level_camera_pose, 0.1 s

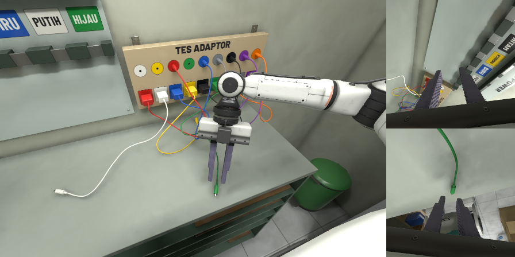R 69 428 253, -8 90 -43, 98 0 -19, 26. L -491 250 169, 14 12 98, -56 -81 18, 40. Base. Head -22 43. Camera 496, 0 68 73, 100 0 0
R517607313492590457598500481026 L377563292514512598444419518040 B500500500 E500500

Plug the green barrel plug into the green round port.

R517608313492590458598500480026
